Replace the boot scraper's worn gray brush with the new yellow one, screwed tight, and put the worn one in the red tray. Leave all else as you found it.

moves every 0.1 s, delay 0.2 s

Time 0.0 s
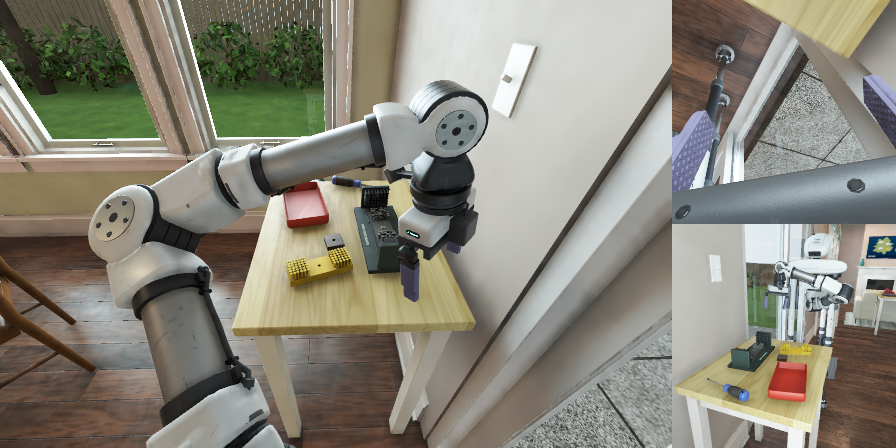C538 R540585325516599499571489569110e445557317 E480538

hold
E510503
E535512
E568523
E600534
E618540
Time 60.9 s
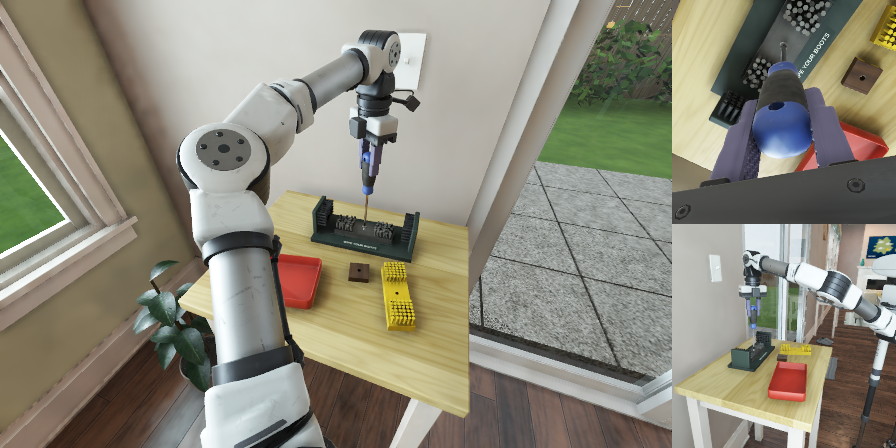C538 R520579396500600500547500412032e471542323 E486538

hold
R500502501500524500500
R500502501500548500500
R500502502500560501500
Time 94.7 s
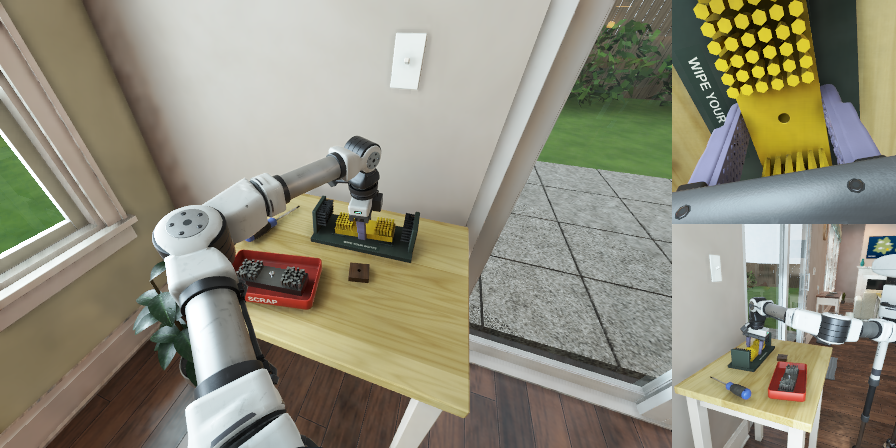C538 R521624396510599511529486595051e452571325 E486538

R500502498
R500501496500500502500
R501501497495500503500
R501503497491500504500
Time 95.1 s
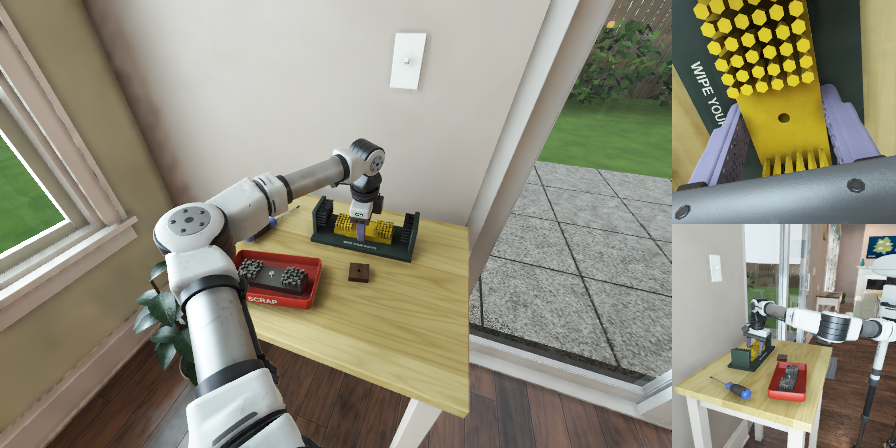C538 R520625396505599514529485594051e453570325 E486538

R501504499490500504500
R501504500492500503500
R501503500495500501500
R501501500498500500500
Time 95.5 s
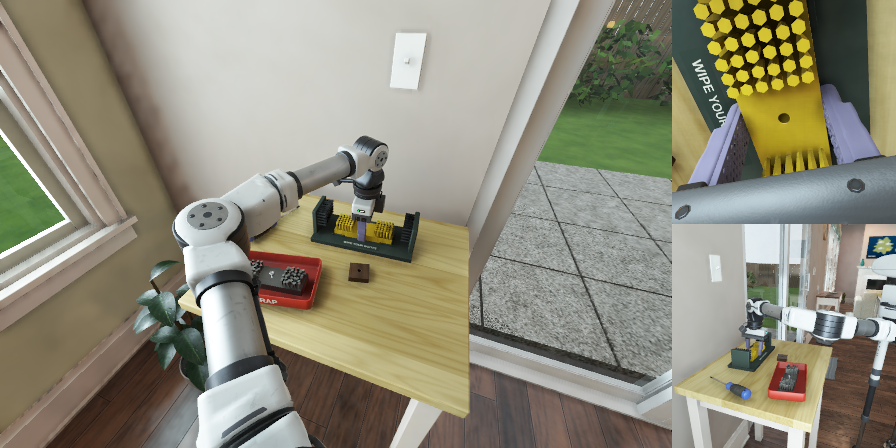C538 R521626396500600502530498595051e460570329 E486538

hold
hold
R501501500500500499517
hold
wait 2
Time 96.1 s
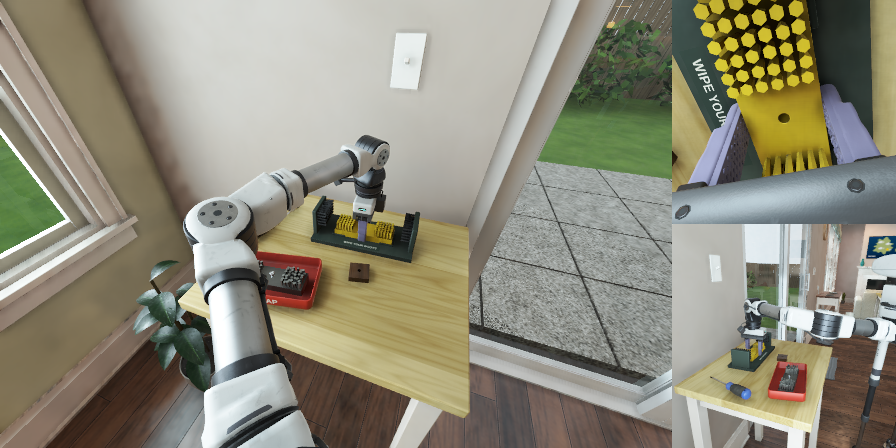C538 R521627396499600500530500595051e461570329 E486538

hold
hold
hold
hold
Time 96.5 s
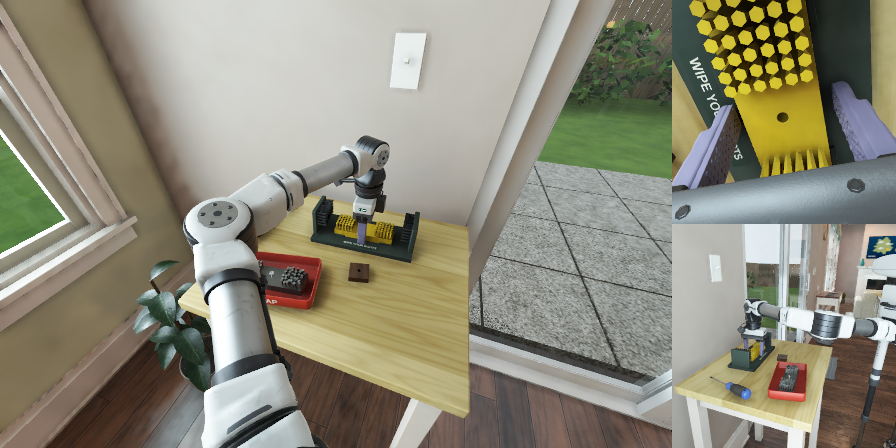C538 R521627396500600500530500595068e461570329 E486538

R499493500
R499483498500499500497
R497470492500493500500
R493462483500485500500
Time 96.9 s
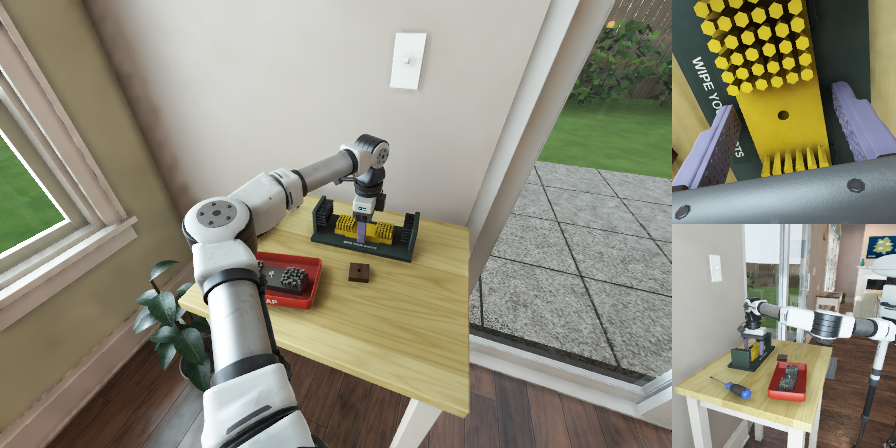C538 R521624396500600500529500596068e460569329 E486538

R485465468500471500500
R477474454499458500486
R468484451499450500500e457483465
R462490457499447500492e458484461
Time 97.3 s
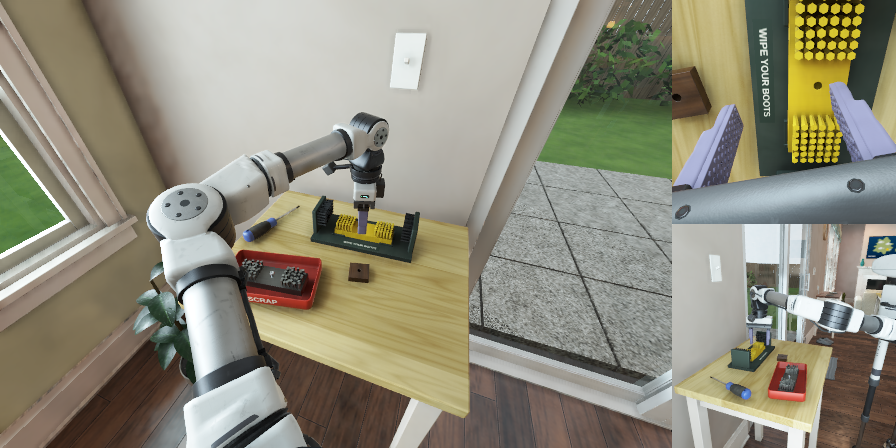C538 R517611386500600501500499600058e455562324 E486538

R455497466499446499500
R449501473499446499493e464490458
R445503477499446500500e465503460
R445504479499446500492e468504460
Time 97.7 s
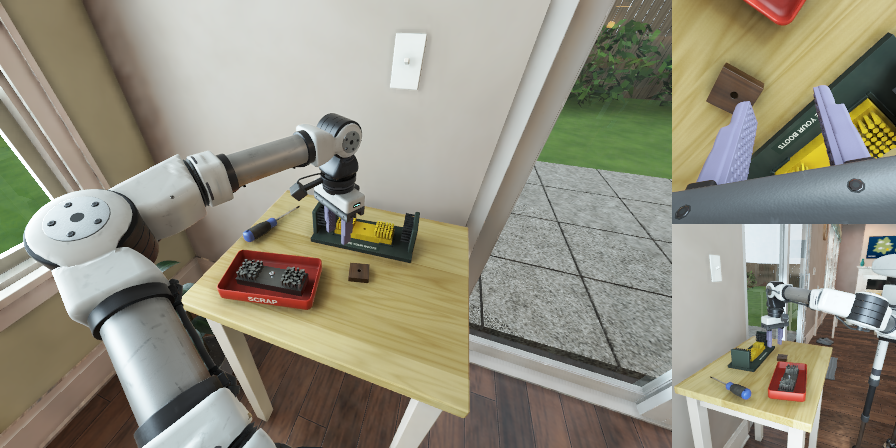C538 R500608370500600501431500572037e438554308 E486538

R446505479500446500500
R448505480500448500496e477497457
R455511483499456500500e481504465
R465517487499466500500
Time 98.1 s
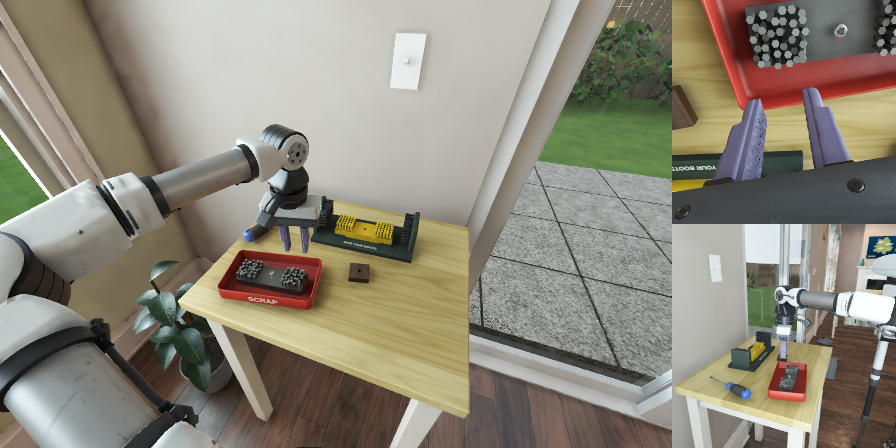C538 R474609360500600501400500493024e422554286 E486538

R481519493500481500500
R493517497500493500500
R499511500
hold
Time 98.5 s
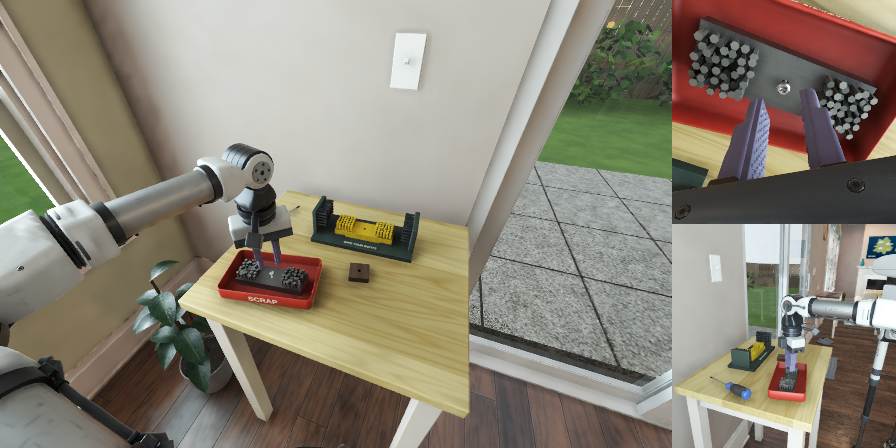C538 R465616356500600500408500462024e418556279 E486538

hold
hold
R501503500
R501507500
R501511500
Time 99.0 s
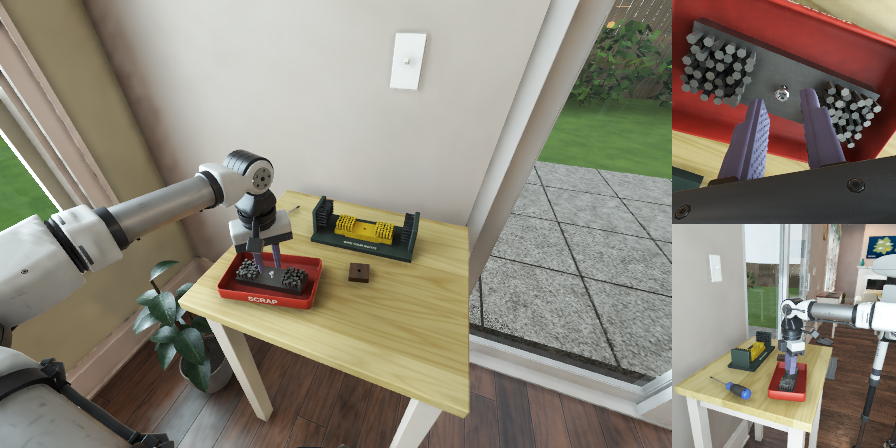C538 R465618356500600500408500462024e418557279 E486538

R501512500
R500511500
R500508500
R500504500
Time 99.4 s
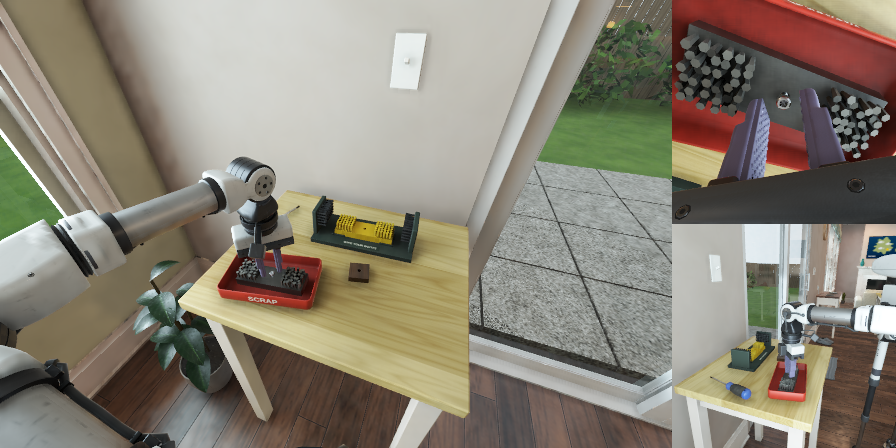C538 R465622356500600500408500462024e417558280 E486538

hold
hold
R500500500500499500495
hold
hold
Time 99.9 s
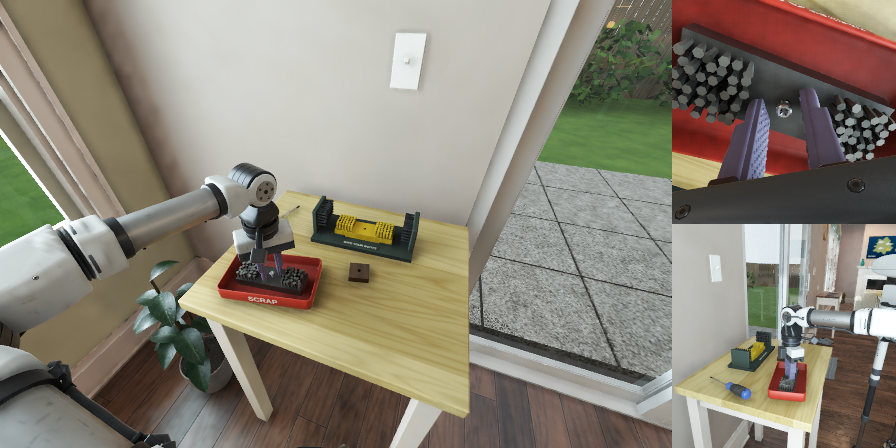C538 R465624356500600500408500462024e417559280 E486538

hold
R500500500500500500495
hold
R500500500500500500495
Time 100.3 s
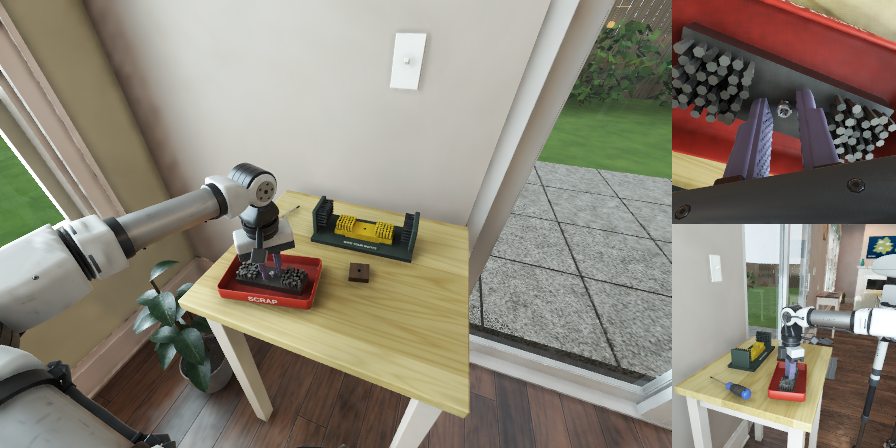C538 R465624356500600500408500461014e417559280 E486538

hold
R500500500500500500497
hold
hold
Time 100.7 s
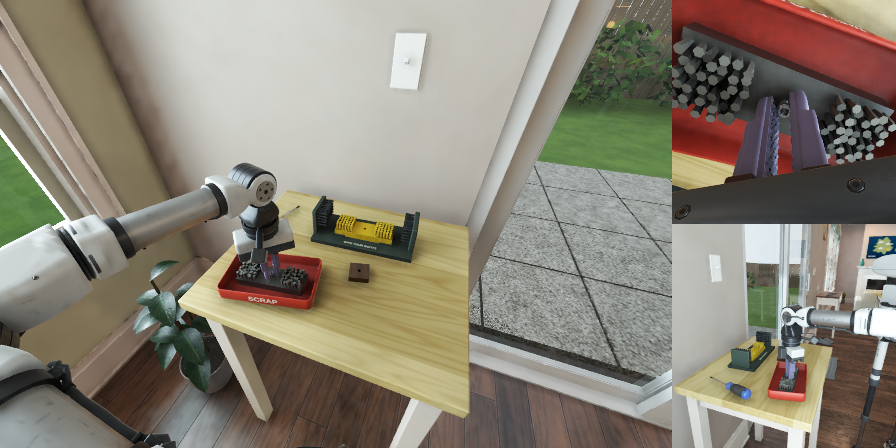C538 R465624356500600500408500461010e417559280 E486538

hold
R500494500
R500486500500500500497
R500478500
R502472502500499500500
R511468508500492500500e507493511
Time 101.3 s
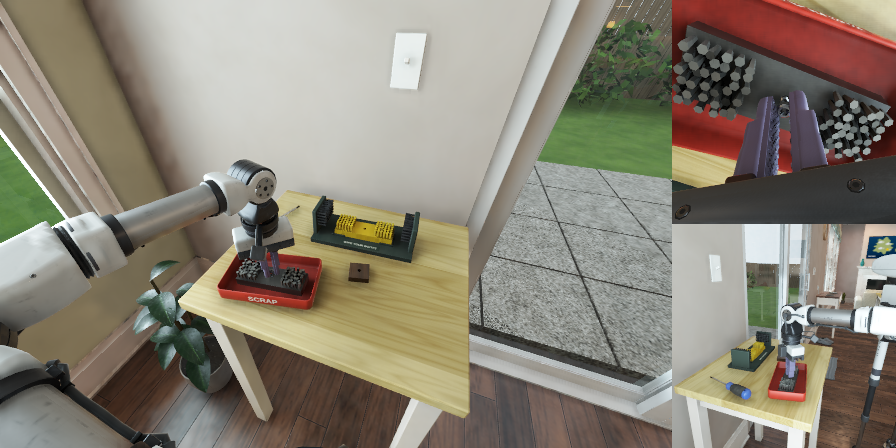C538 R465620356500600500408500461010e418557279 E486538

R523468517500483500500e512497525
R537479527500471500500e522494539
R547490534500463500500e528499548
R553496537500460500500e534500551
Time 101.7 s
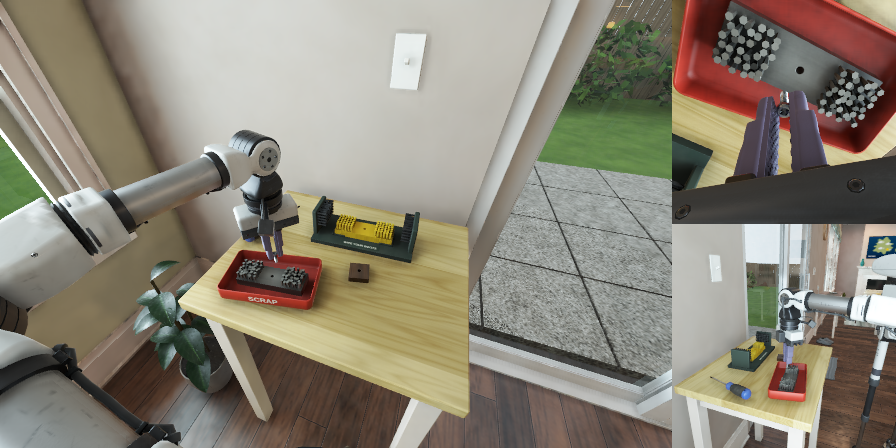C538 R470609359500600500413500451010e420555284 E486538

R553498538500459499500e539496548
R553497538500459500500e544492544
R553497538501459500500e545503544
R553497538501459500500e548507541
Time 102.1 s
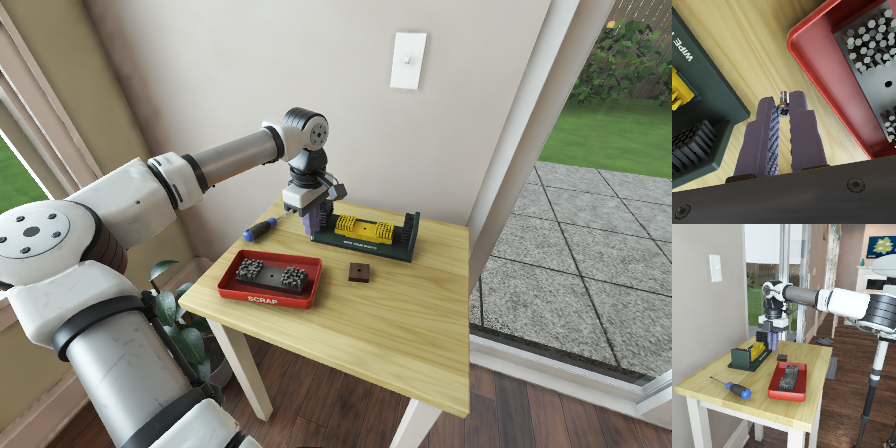C538 R491605374500600499452499412010e435553304 E486538

R551500537500460499500
R542509531500467500500
R530520522501475500500
R515524512501486500500
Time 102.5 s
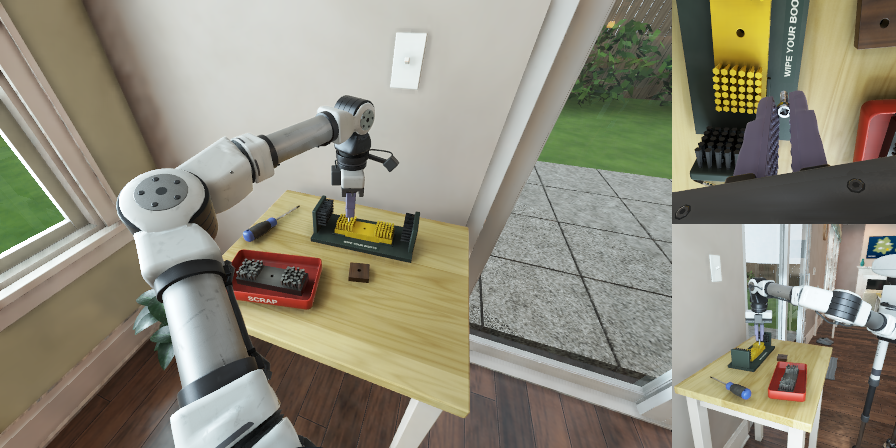C538 R515605392500600499515499401010e460554324 E486538

R505520505
R500511501
hold
hold
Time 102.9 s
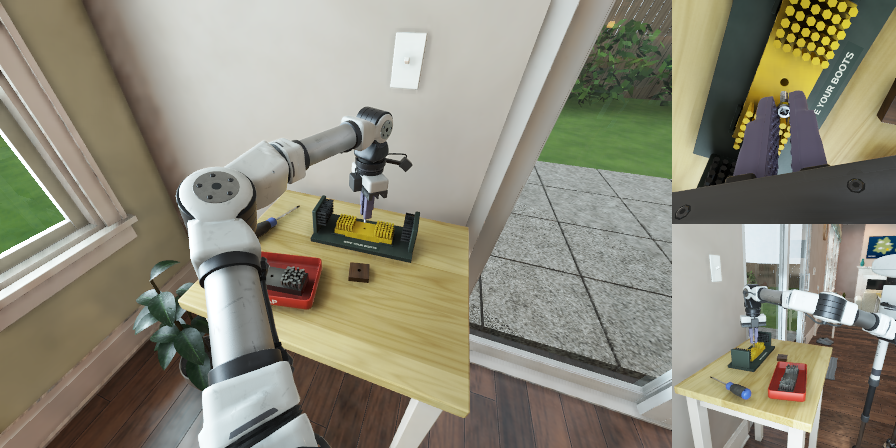C538 R521613396500600499532500405010e464557327 E486538

hold
R501504500
R502508499
R501508499
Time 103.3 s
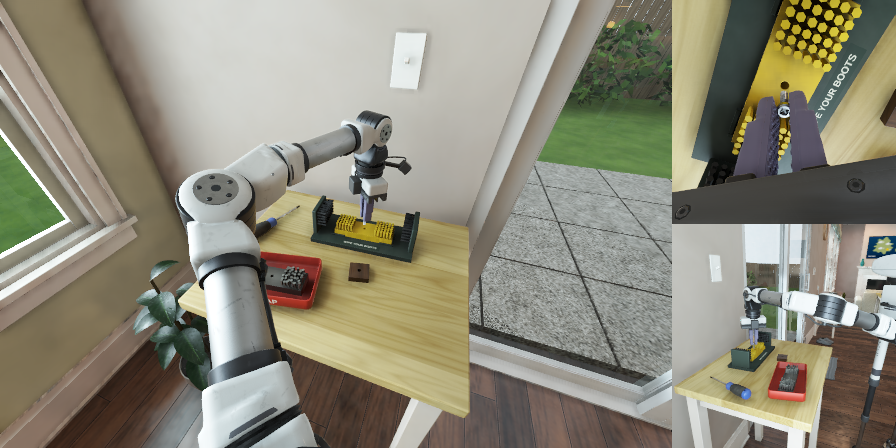C538 R521614396500600500532500405010e463558327 E486538

R500506500
R500505500
R500505500
hold
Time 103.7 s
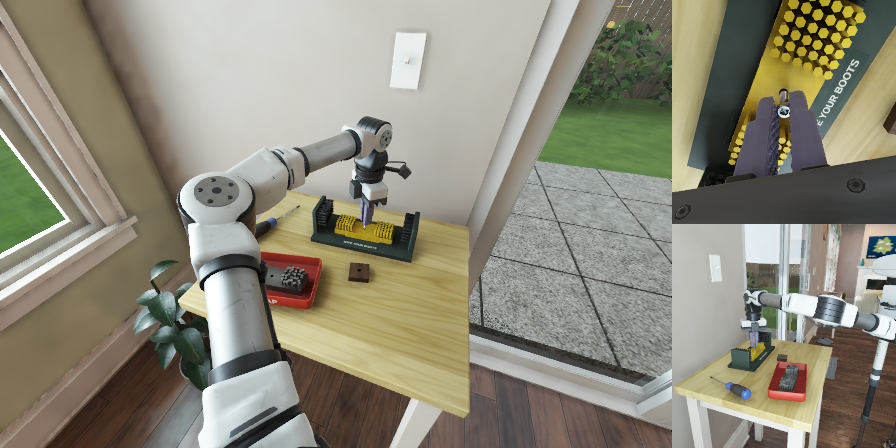C538 R521617396500600500532500405010e463559327 E486538

hold
R500500500
hold
R500501500
R500504500
R500508500
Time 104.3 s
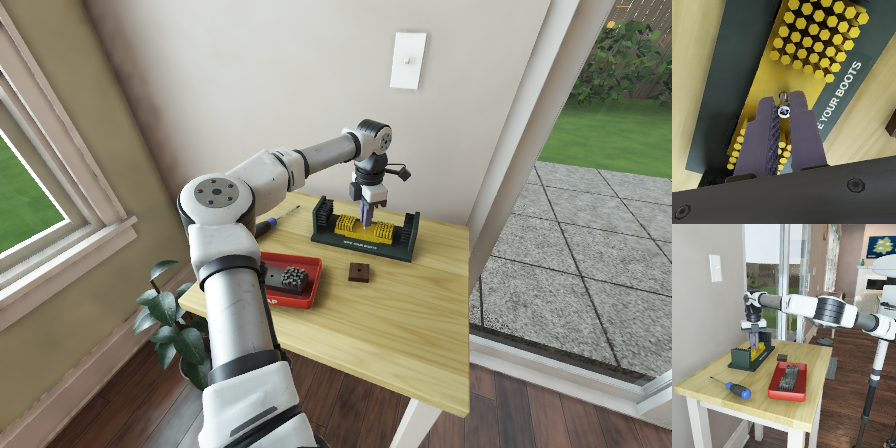C538 R521618396500600500532500405010e463560328 E486538

R500510500
R500510500
R500506500
hold
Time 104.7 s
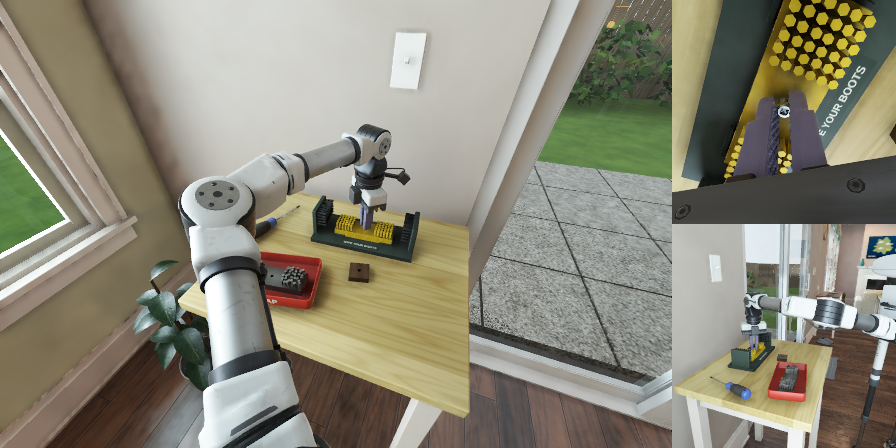C538 R521622396500600500532500405010e462561328 E486538

hold
R500502499500523500500
R500502499500547500500
R500502499500558500500
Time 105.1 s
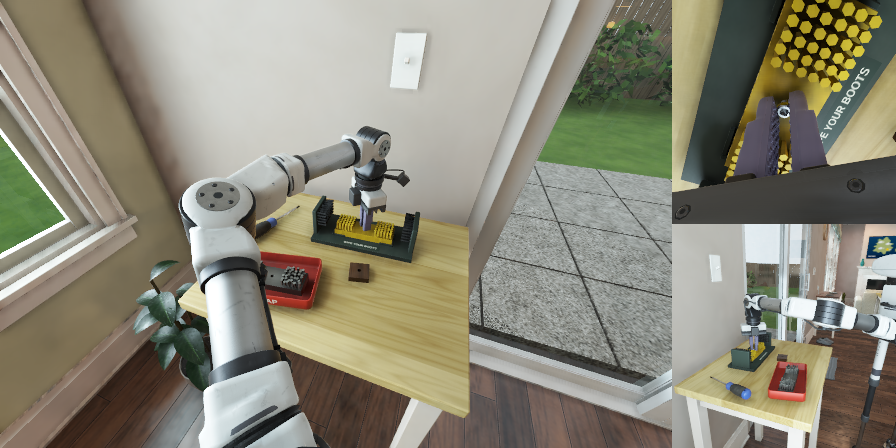C538 R521622396500600500529500404010e462561328 E486538

R500502499500559501500
R500502499500560501500
R500502499500560500500
R500502499500559500500
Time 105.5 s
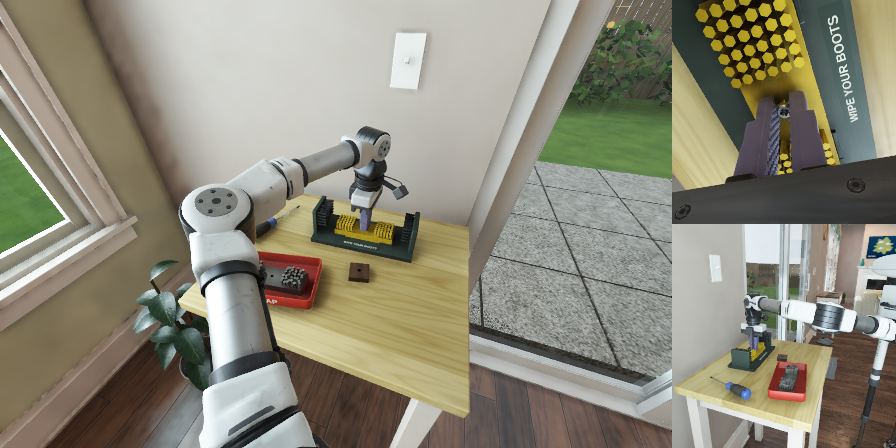C538 R521622396500600500441500419010e461565329 E486538

R500502499500559500500
R500502500500559501500
R500502500500560501500
R500502500500560500500
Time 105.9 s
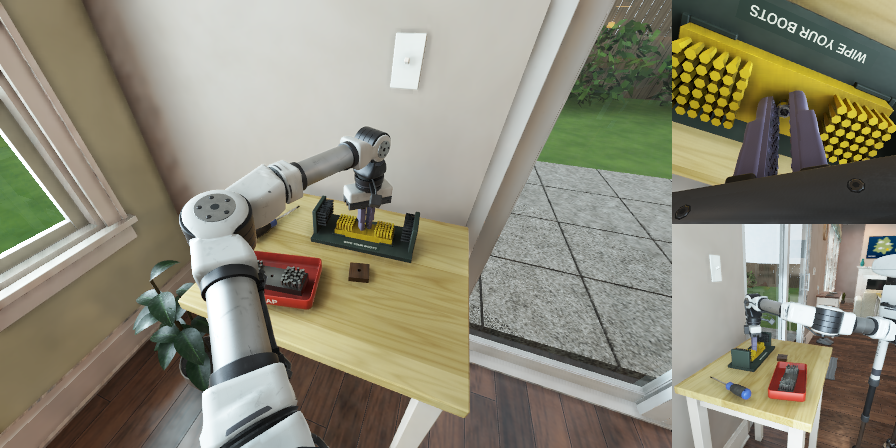C538 R521622396500600500401500490010e461567329 E486538

R500502500500559500500
R500502500500559500500
R500502500500560500500
R500502500500560500500
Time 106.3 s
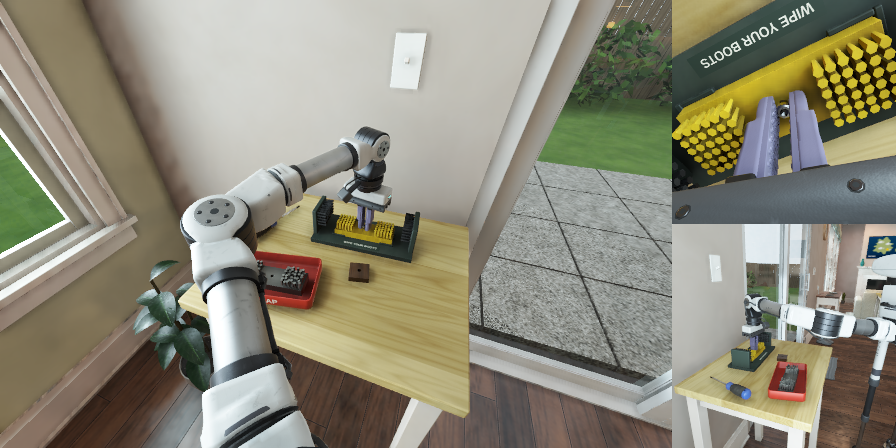C538 R521622396500600500420500559010e461569329 E486538

R500502501500559501500
R501502500500559501500
R501502500500559500500
R501502500500560500500
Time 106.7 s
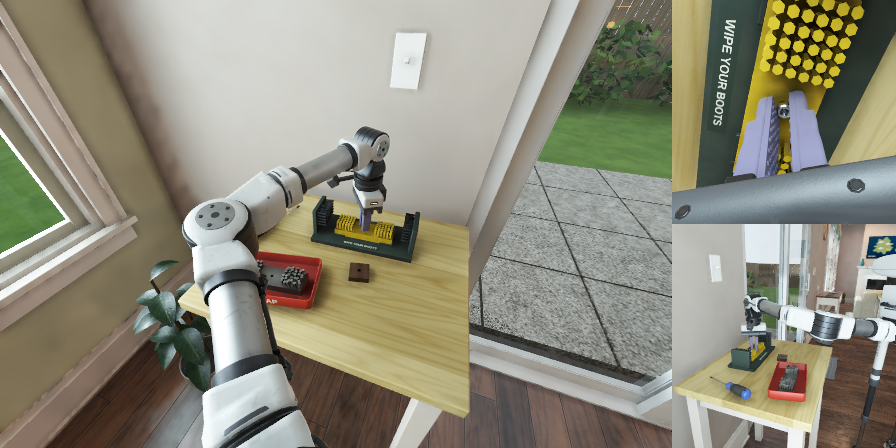C538 R521622396500600500502500600010e461571329 E486538

R501502500500560500500
R501502500500560501500
R501502500500559501500
R501502500500559500500
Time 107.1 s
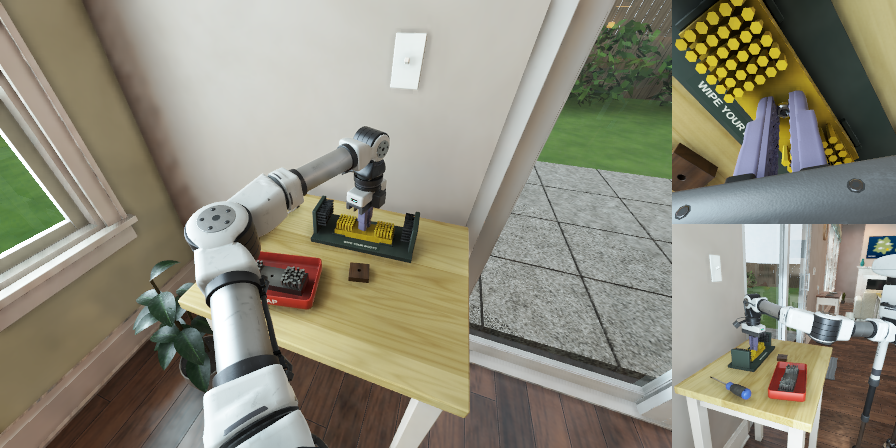C538 R521622396500600500569500572010e461572330 E486538

R501502499500559500500
R501502499500560500500
R501502499500556501500
R501502499500536501500
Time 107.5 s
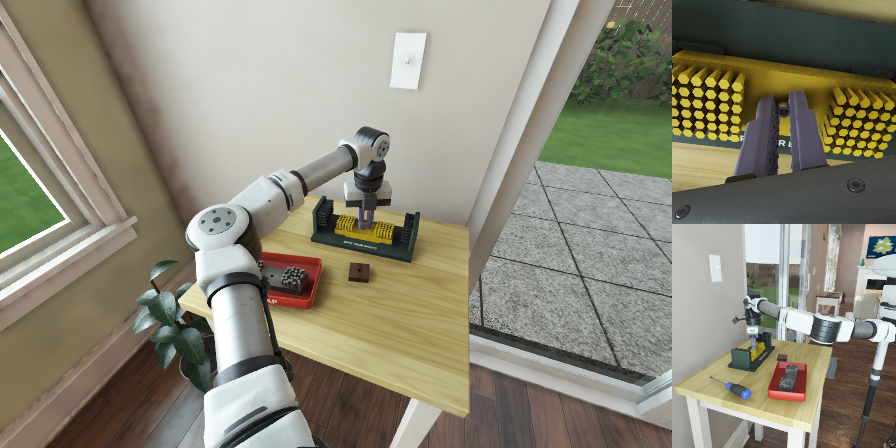C538 R521622396500600500599500486010e461574330 E486538

hold
R501502499499503500500
hold
hold
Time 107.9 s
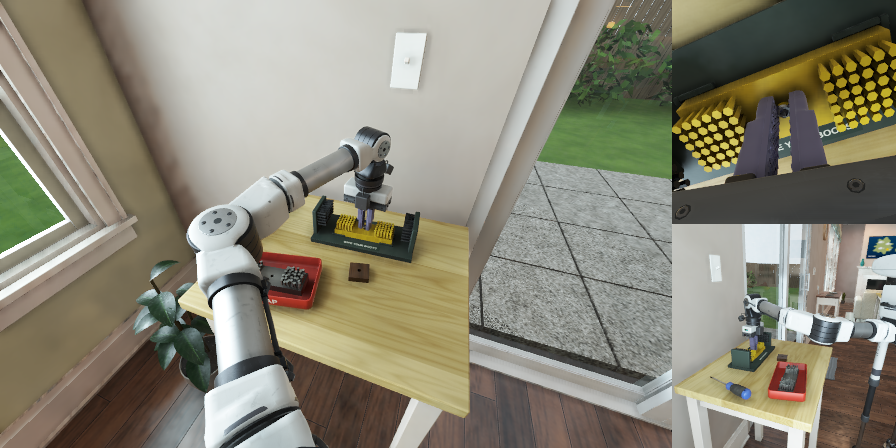C538 R521622396500600500590500456010e461574330 E486538

R501502499500500500512
hold
hold
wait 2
R500500500
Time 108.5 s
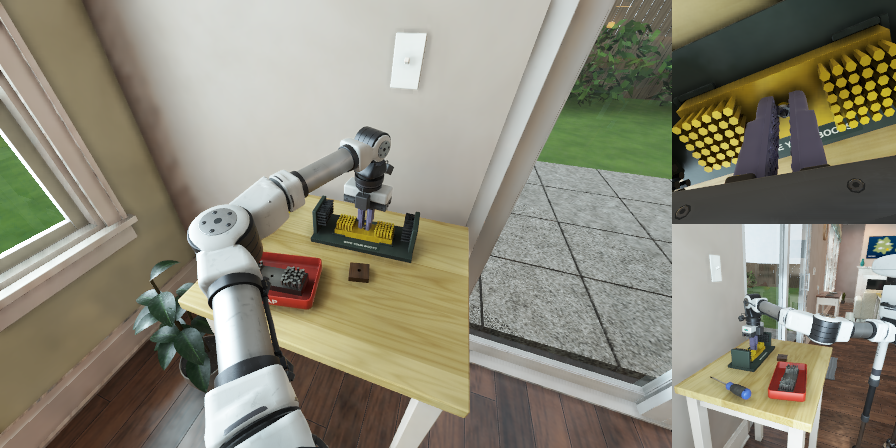C538 R521622396500600500590500456022e461574330 E486538

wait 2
R499493500
R498485500500497499503e500497500
R493477500502485498500
R487473500503472497507
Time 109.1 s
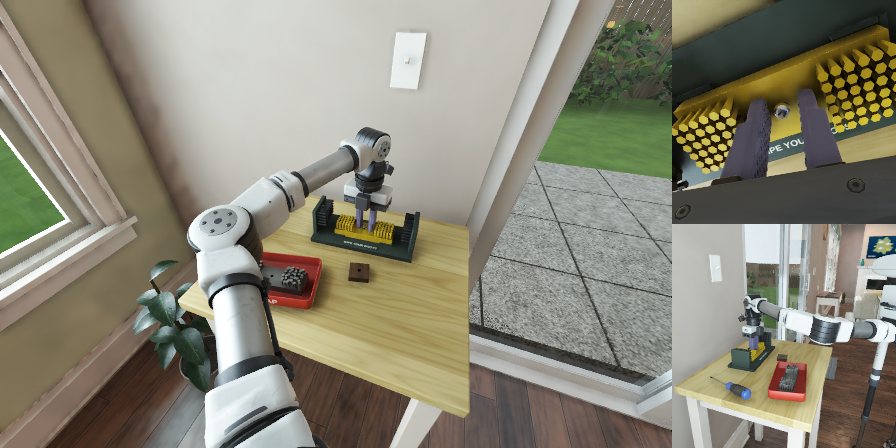C538 R521621396500600500590500456022e461573330 E486538

R481469501503460495500
R478467501503453493504
R476468500503449492500
R474469500502448491505
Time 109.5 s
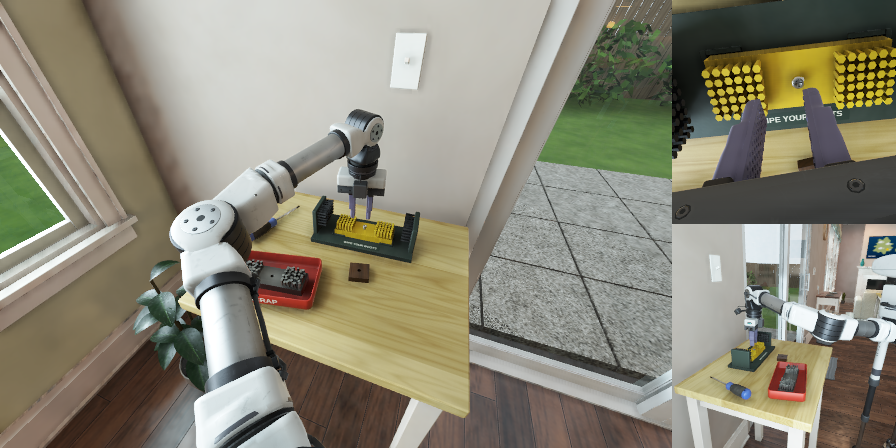C538 R515609396504600505600496499033e454568325 E486538

R472473500501449489500
R468478500501449488504
R463486500500450488500
R458493500499450486504
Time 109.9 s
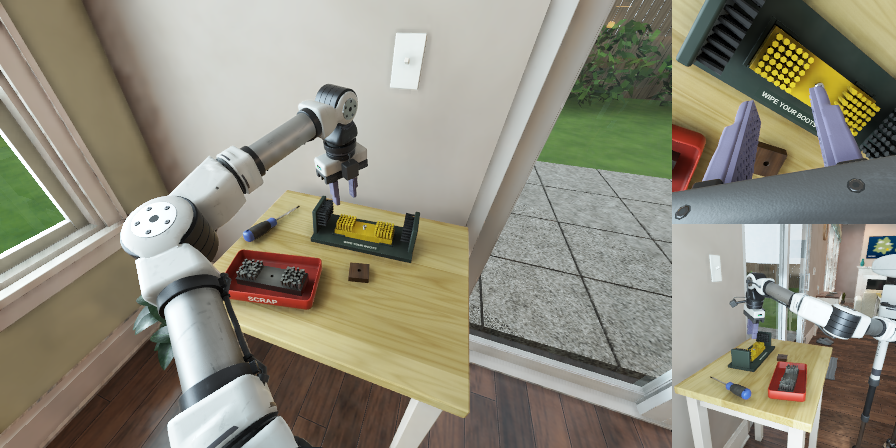C538 R504597396511598514573482566042e444563317 E486538

R452502500498451485500
R447511500497452485503
R445520499497456485500
R444524499497459485503
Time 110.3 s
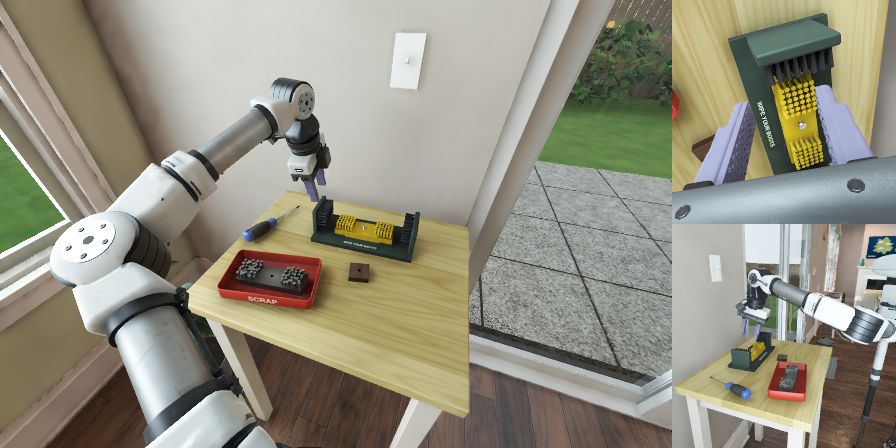C538 R485595396517596523507476597049e431565306 E486538

R444526499496461485500
R446526499496463485500
R452524499497468486500e483523477
R460519499497473488503e488520483
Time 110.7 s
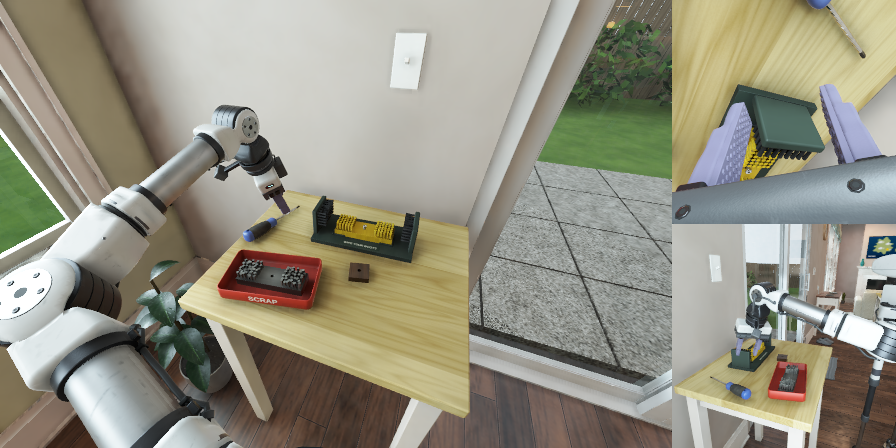C538 R465603396521593529453484587052e423571297 E486538

R472513499497481492500
R483508500498489495500
R492504500500495498500
hold
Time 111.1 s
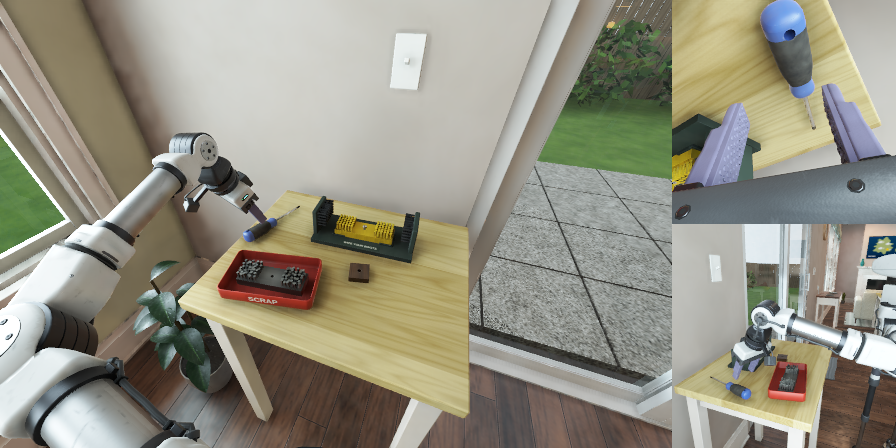C538 R448612395525591534422498562055e417579289 E486538

hold
hold
hold
R501505502
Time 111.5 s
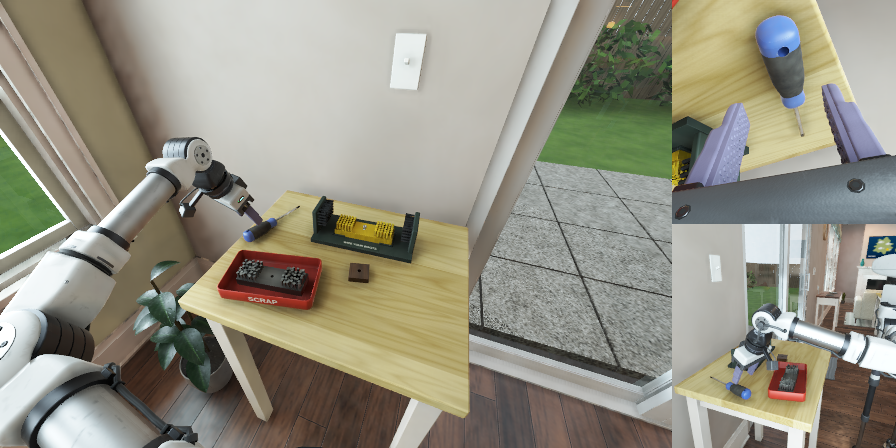C538 R446613395525590535419500558055e417580288 E486538

R501511504500501500500
R501519505500502500500
R500525506500502500500
R500527504
R500525502
